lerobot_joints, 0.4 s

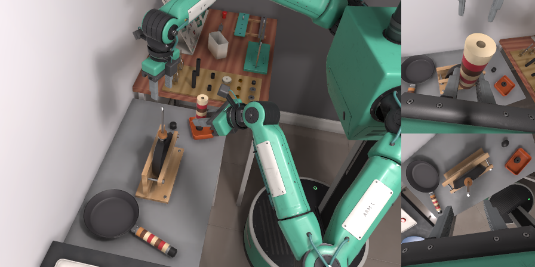R joints 112 5 -110 62 -63 85 89, 690 16 418, 0 0 -100, -59 -80 0, 54. L joints 55 44 -49 129 -133 70 -145, 577 100 385, 66 -49 -57, -60 -80 1, 27. Torso joints 668. Base. Camera 660 837 1145, -8 -66 -74, -100 5 6
{"right_j1.pos": 111.5, "right_j2.pos": 5.3, "right_j3.pos": -109.5, "right_j4.pos": 62.3, "right_j5.pos": -63.0, "right_j6.pos": 85.3, "right_j7.pos": 88.8, "right_grip.pos": 50, "left_j1.pos": 54.6, "left_j2.pos": 43.6, "left_j3.pos": -49.0, "left_j4.pos": 128.9, "left_j5.pos": -133.0, "left_j6.pos": 70.3, "left_j7.pos": -145.2, "left_grip.pos": 25, "t1.pos": 667.8, "forward.pos": 0.0, "left.pos": 0.0, "turn_left.pos": 0.0}

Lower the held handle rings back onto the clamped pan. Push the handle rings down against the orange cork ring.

{"right_j1.pos": 111.6, "right_j2.pos": 5.3, "right_j3.pos": -109.5, "right_j4.pos": 62.4, "right_j5.pos": -63.0, "right_j6.pos": 85.2, "right_j7.pos": 88.8, "right_grip.pos": 50, "left_j1.pos": 58.3, "left_j2.pos": 35.7, "left_j3.pos": -52.2, "left_j4.pos": 118.9, "left_j5.pos": -135.1, "left_j6.pos": 69.4, "left_j7.pos": -147.5, "left_grip.pos": 16, "t1.pos": 667.8, "forward.pos": 0.1, "left.pos": 0.1, "turn_left.pos": 0.0}
